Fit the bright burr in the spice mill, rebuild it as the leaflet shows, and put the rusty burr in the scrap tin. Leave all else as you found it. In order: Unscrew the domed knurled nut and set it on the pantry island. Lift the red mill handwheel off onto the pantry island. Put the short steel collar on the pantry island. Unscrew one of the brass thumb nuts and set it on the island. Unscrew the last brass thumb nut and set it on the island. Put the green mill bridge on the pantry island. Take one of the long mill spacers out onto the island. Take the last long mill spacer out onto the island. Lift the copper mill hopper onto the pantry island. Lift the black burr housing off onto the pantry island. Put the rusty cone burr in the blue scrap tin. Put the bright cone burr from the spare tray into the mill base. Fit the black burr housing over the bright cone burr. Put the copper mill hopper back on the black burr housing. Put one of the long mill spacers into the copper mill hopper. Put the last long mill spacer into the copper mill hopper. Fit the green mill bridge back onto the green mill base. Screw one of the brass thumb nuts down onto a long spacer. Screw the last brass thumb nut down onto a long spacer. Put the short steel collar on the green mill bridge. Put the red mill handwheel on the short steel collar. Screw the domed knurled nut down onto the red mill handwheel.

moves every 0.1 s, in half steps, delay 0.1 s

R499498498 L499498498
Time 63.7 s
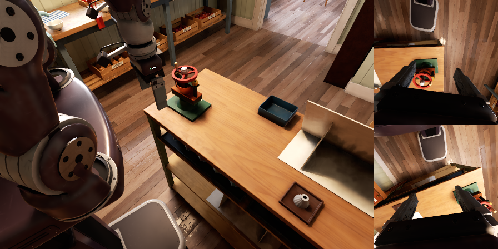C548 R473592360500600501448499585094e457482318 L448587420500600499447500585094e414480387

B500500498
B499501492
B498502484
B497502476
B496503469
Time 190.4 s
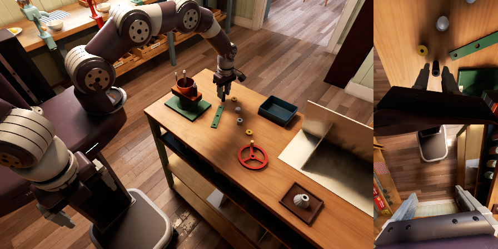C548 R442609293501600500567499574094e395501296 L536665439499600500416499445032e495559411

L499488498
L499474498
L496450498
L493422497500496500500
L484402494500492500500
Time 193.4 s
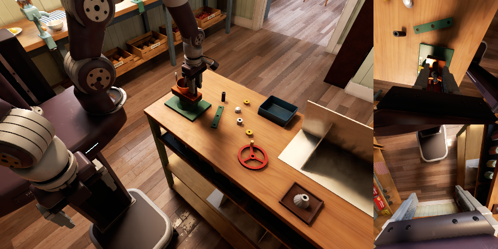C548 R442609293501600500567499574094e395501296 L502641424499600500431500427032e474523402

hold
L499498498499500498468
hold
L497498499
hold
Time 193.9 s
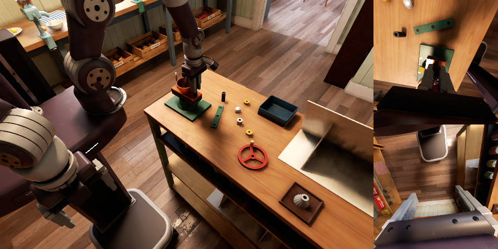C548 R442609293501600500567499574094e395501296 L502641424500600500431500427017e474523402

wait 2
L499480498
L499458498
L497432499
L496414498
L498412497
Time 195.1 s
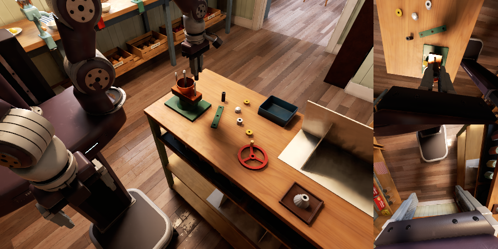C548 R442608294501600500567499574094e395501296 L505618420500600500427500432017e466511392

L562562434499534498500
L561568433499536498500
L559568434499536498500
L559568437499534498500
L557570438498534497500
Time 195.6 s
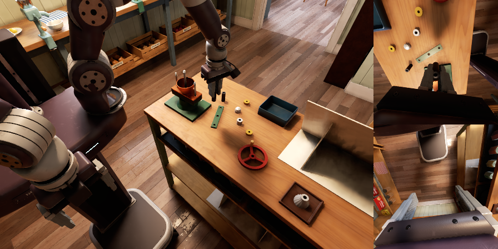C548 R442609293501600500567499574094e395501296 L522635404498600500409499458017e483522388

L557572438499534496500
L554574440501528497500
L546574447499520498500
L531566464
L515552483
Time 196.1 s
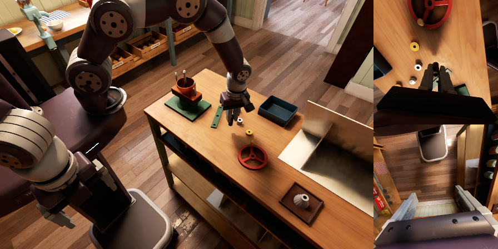C548 R442609293501600500567499574094e395501296 L537656388499600500401499484017e499541381

L504534495
L497520499
L497508499
L497502499
hold
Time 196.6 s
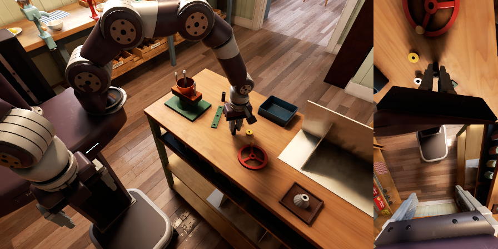C548 R442608293501600500567499574094e395501296 L540665386500600500401500485017e502549380

hold
L498500501500500500515
hold
hold
L497496499
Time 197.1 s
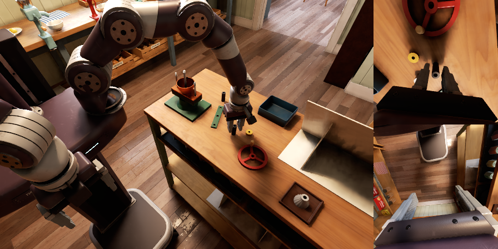C548 R442609293501600500567499574094e395501296 L540665386499600500401500485032e502549380

L497488499
L497476499
L492460506
L483446514
L467438530500498500500
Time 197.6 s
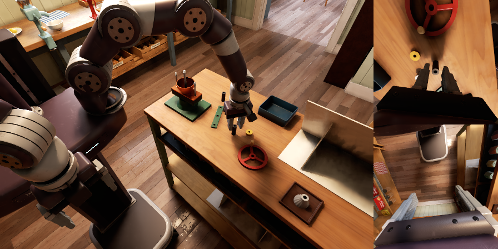C548 R442609293501600500567499574094e395501296 L539660386500600500401500485032e501545380

L450436548500492500500
L436440560500484500500
L433444565501476502500
L433448565499472503540
L431450566499470503540
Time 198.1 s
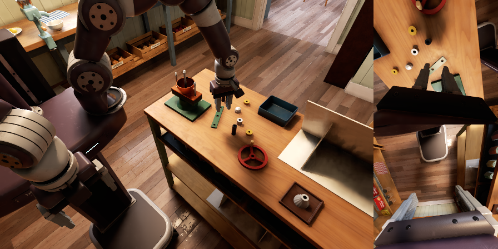C548 R442609293501600500567499574094e395501296 L526644399501600500403501474032e489529387

L429450567501470502540
L429450567501470502522
L430450568501470502500
L430450568501472502500
L429452567499472503500
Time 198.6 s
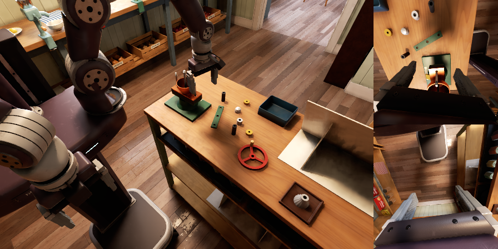C548 R442609293501600500567499574094e395501296 L508631417501600500415501448094e473517395

L433456565499470503500
L443466555501474502500
L458480538502480503500
L476492521502488503500
L491498508501494502500
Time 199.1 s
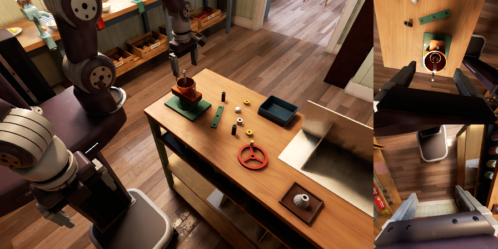C548 R442608294501600500567499574094e395501296 L493621432501600499429500429094e461511399

hold
L499498498
hold
L499506498
L499520498
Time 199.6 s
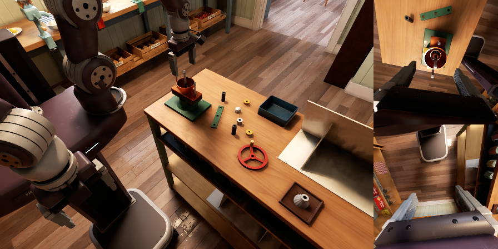C548 R442608293501600500567499574094e395501296 L492621434500600500431500427094e461511399

L500540500
L500566500
L499572498
L499560498
L498542497
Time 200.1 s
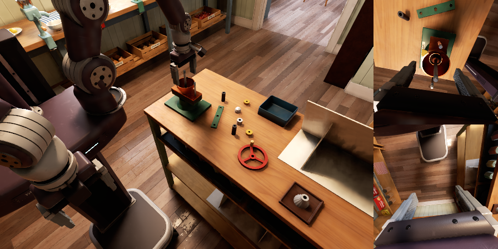C548 R442608294501600500567499574094e395501296 L492634434499600499431499427094e466519405

L498526497
L498512497
L499504498
hold
hold
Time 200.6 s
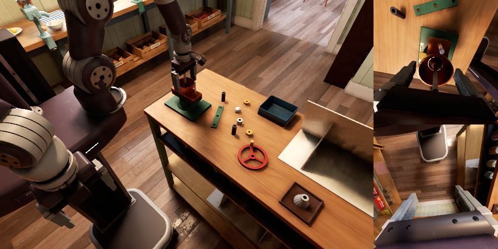C548 R442608293501600500567499574094e395501296 L492641434500600500431500427094e468524408

L497498499502502499460
L497498499502502499460
L499498498500500500460
hold
hold
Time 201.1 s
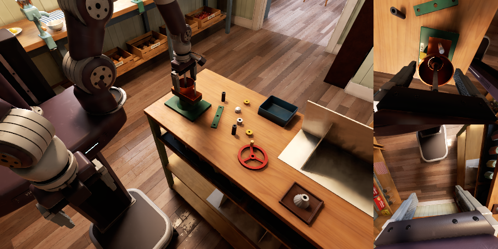C548 R442608293501600500567499574094e395501296 L492641434500600500431500428091e468524408

L499500498500500500460
L499500498500500500490
L499500498500500500490
L499500498500500500490
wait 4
L499484498
L499464498
L497436499
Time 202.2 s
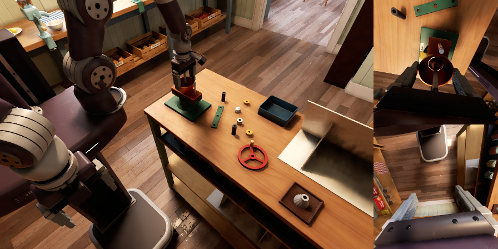C548 R442609294501600500567499574094e395501296 L492640434500600500431500428082e468523408

L496412498
L496402498
L498402497
L501404494
L503408491
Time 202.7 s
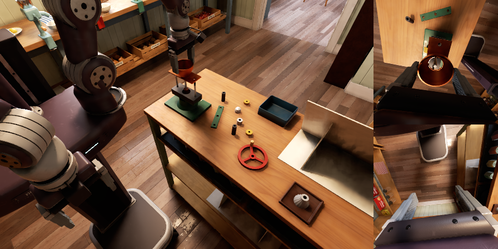C548 R442608293501600500567499574094e395501296 L492616433500600500431500428082e460510398

L509430474
L519456456500498500500
L529490435
L537518419499498498500
L539538414
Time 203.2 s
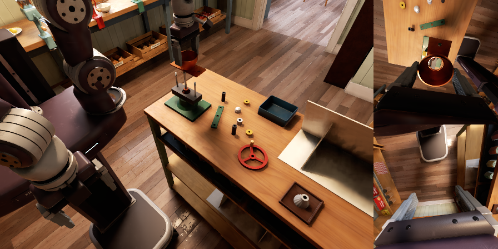C548 R442608294501600500567499574094e395501296 L497605422500600501432500427082e455504388

L537548415499498498500
L536554418
L533558420499498498500
L531562421
L532564423497498499500
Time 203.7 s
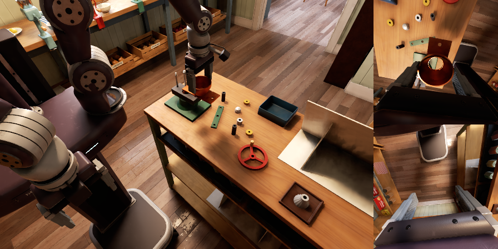C548 R442608293501600500567499574094e395501296 L507620400500600501433501426082e465508383

L532568426
L530572429499498498500
L525578437499496498500
L521584445
L515590458
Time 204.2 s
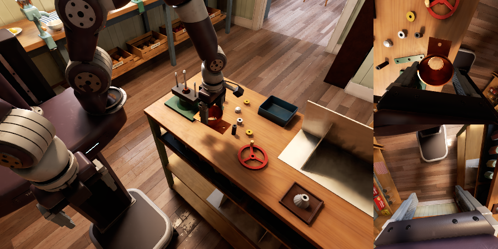C548 R442609293501600500567499574094e395501296 L516641382499600501435500424082e482520377

L510590472
L503576486
L498558494
L496536498499498498500
L497518499
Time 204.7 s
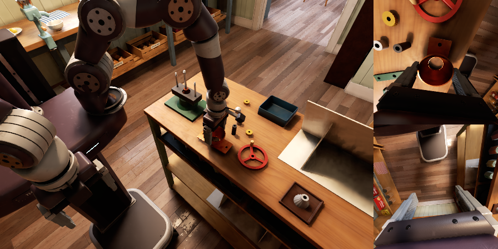C548 R442609293501600500567499574094e395501296 L518662376499600500435500424082e495538374

L496506501
hold
hold
L498500501500500500514
L498496501
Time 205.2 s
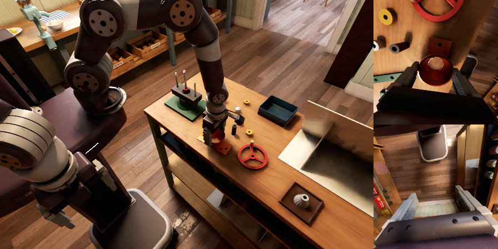C548 R442609293501600500567499574094e395501296 L518664376500600500435500424094e496541375

L497482499
L494462502
L487438516
L480418535
L470416556500502500500
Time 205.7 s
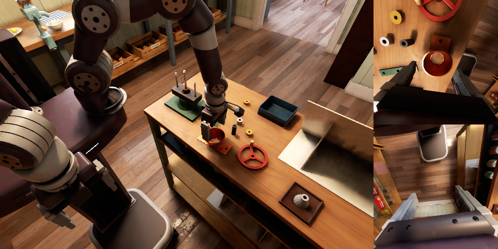C548 R442609293501600500567499574094e395501296 L517654379500600500435500424094e492534375

L461424572501502502478
L457432579501502502500
L455438583501502502500
L451442586501502502500
L452444590501502502500
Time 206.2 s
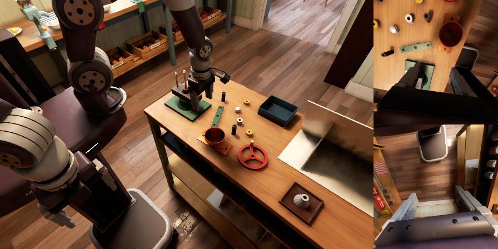C548 R442609293501600500567499574094e395501296 L507635399501600500434500425072e476518385

L450450591502502503500
L450452591502502503500
L449454592
L452456593501502502500
L452468590501504502500
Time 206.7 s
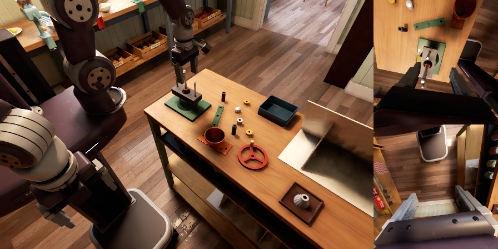C548 R442609293501600500567499574094e395501296 L494622424501600499433500426072e462510394

L457484579
L471500553504502502500
L483514526
L492512510
hold
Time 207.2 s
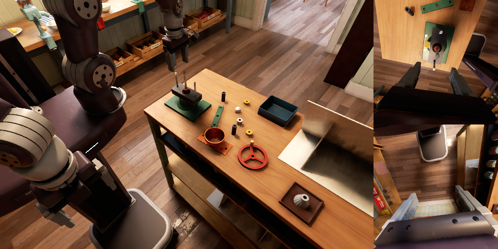C548 R442608294501600500567499574094e395501296 L486621439500600500431500428072e458511402

hold
hold
L499512498
L499530498
L499556498
L499578498
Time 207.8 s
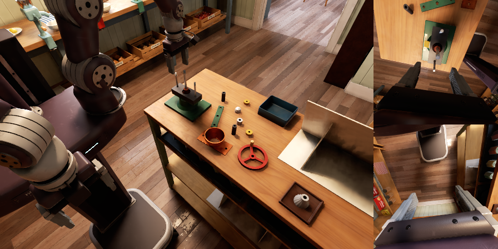C548 R442608293501600500567499574094e395501296 L486624439500600500431500428072e459513404

L499588498
L499588498
L499572498
L498552497
L498532497
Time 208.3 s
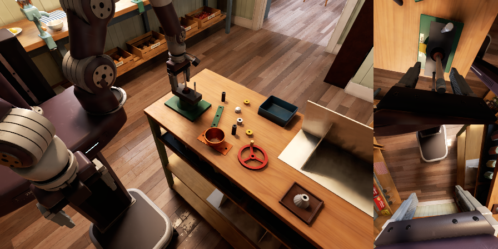C548 R442608294501600500567499574094e395501296 L486647439500600500431500428072e467527413

L498520497
L499508498
L499502498
hold
L500500500500500500460
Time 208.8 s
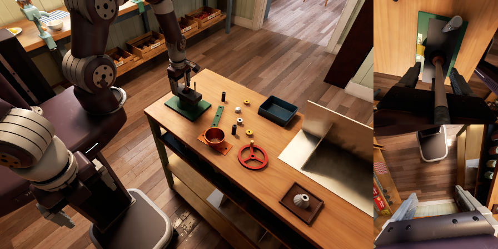C548 R442608293501600500567499574094e395501296 L486652439500600500431500428072e468531415

L499498498500500500460
L499498498500500500460
L499498498500500500490
L499498498500500500490
L499498498500500500490
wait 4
L499482498
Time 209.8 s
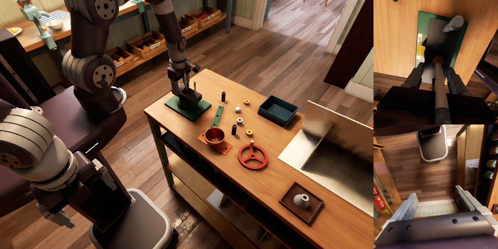C548 R442608294501600500567499574094e395501296 L486652439500600500431500428058e468532415

L499464498
L499436498
L497414499
L498402497
L499396498
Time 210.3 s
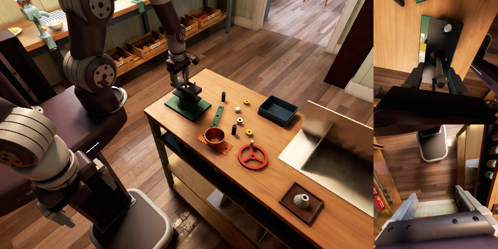C548 R442608294501600500567500574094e395501296 L486641439499600501431500428058e465523411

L499400498
L500406500
L507424507
L517446518
L536476536
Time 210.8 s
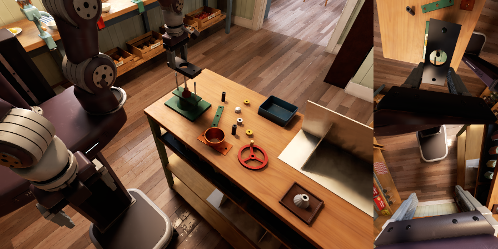C548 R442608293501600500567499574094e395501296 L487617440499600500431500428058e457510400

L552502552
L561524562
L561540562
L556556554
L548568547
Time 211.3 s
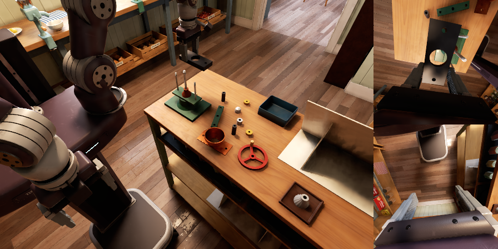C548 R442608294501600500567499574094e395501296 L501620454498600500431499427058e467520411

L536580536
L528586527
L521592520501502497500
L514594514
L508594509
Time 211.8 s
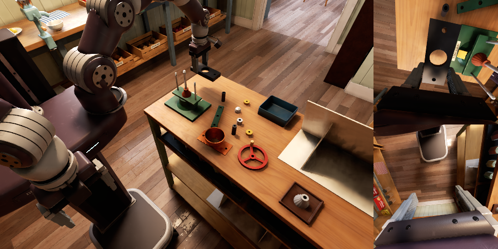C548 R442608294501600500567499574094e394501296 L511644464499600500431499428058e477542423

L502590503
L500570500
L499552498
L499530498
L499514498
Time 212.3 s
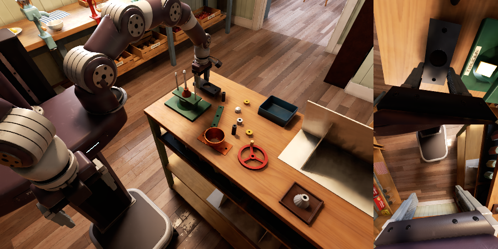C548 R442608294501600500567499574094e394501296 L512667465499600500431499428058e481561427

L499502498
hold
hold
L499502498503500501514
L499498498
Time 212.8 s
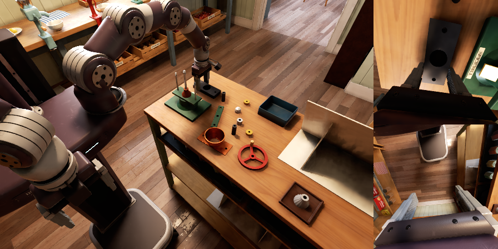C548 R442609294501600500567499574094e395501296 L512669465500600499431499428058e480563428

L498482497
L496462498503502501500
L496434498503510498500
L497410495505520497500
L494398492510530493500
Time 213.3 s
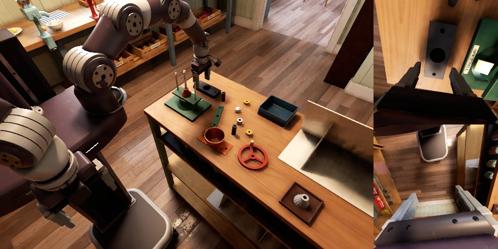C548 R442609294501600500567500574094e395501296 L512662465501600501428502430072e479555426

L492392488513540491466
L485392481514544493500
L479396473516544494500
L473404463518544495500
L465412451519544497500
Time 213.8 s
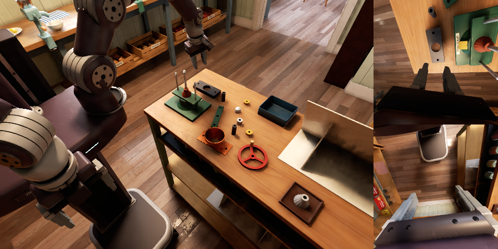C548 R442609293501600500567500574094e395501296 L509634461511599513409515461038e471529415

L455430436519542499500
L447450425519542499500
L441472416522542500500
L439492416523542502500
L439510416523542502500
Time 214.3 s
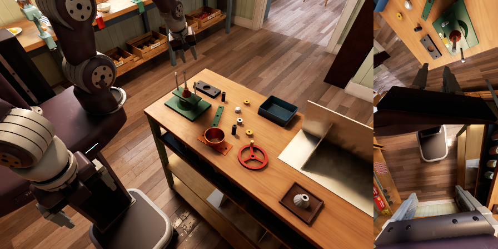C548 R442609293501600500567500574094e395501296 L497617444522594526403522504038e456509395

L443524418523542502500e473490463
Re503498501 L457540432524540503500e503502498
L473554453525538505500e528526524
L494568484526538507500e548552550
Re496502501 L512574507528536505500e556574559
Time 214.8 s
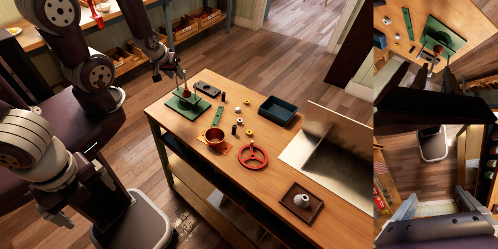C548 R442609293501600500567499574094e395501296 L484626425533587537412514545038e452509390

L516560516522528504500
L513536513517520503500
L507514507510510501500
L500502500504504499500
hold
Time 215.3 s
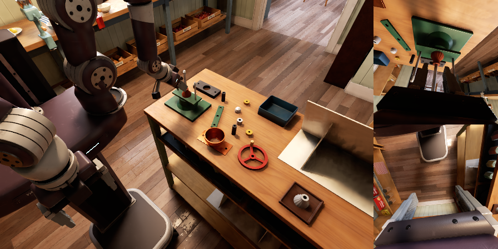C548 R442608294501600500567499574094e394501296 L487639428539581544425500566038e462523400

hold
hold
hold
L500498500
L500498500
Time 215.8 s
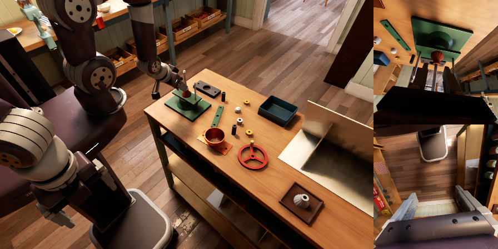C548 R442608294501600500567499574094e395501296 L487639428539581544425500566038e462523400

hold
hold
L503510508
L508524516
L513534520
